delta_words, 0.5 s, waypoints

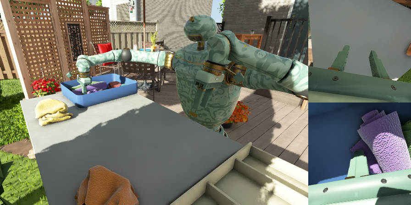R -455 411 1095, -12 99 0, -65 -8 75, 0. L 167 255 581, -22 98 0, -70 -16 -69, 45. Base. Camera 1232, 0 39 92, 100 -1 0

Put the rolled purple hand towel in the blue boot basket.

R left 12 down 1 away 13 L right 0 B500500500
